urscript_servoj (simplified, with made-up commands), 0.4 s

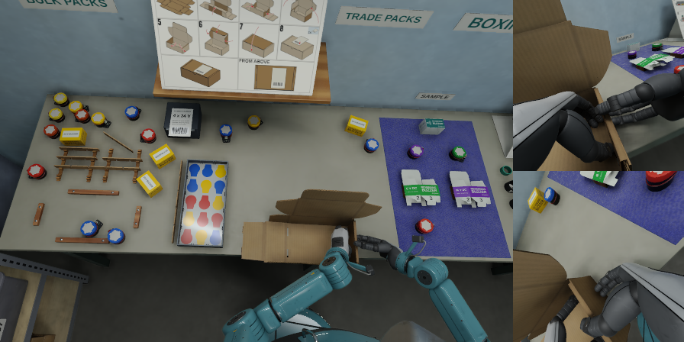R joints -3 32 -19 111 51 -50 107, 403 -125 57, 26 95 -19, 40 -29 -87, 52, tips 15 13 124, 21 80 125, 4 80 124. L joints 18 2 -56 95 -11 -65 75, 397 -98 25, 1 -45 -89, -100 -9 3, 40, tips 14 -20 124, 21 -75 126, 4 -75 125. Torso joints 361. Base. Camera 178 244 1095, 40 -4 -92, 2 -100 5
right: servoj([-0.0510, 0.5518, -0.3325, 1.9420, 0.8899, -0.8667, 1.8749])
right: rq_move(117)
right: set_thumb([0.015, 0.013, 0.124])
right: set_index([0.021, 0.080, 0.125])
right: set_middle([0.004, 0.080, 0.124])
left: servoj([0.3180, 0.0276, -0.9797, 1.6638, -0.1877, -1.1297, 1.3100])
left: rq_move(149)
left: set_thumb([0.014, -0.020, 0.124])
left: set_index([0.021, -0.075, 0.126])
left: set_middle([0.004, -0.075, 0.125])
set_torso([0.361])
set_base([0.000, 0.000, 0.0000])

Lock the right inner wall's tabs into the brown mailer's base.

right: servoj([-0.0734, 0.6052, -0.3923, 1.8961, 1.0002, -0.6361, 1.6013])
right: rq_move(113)
right: set_middle([0.003, 0.083, 0.129])
left: servoj([0.3168, 0.0287, -0.9846, 1.6559, -0.1746, -1.0967, 1.3114])
left: rq_move(144)
left: set_thumb([0.023, -0.016, 0.125])
left: set_index([0.025, -0.072, 0.125])
left: set_middle([0.004, -0.075, 0.126])
set_torso([0.359])
set_base([0.000, 0.000, 0.0001])
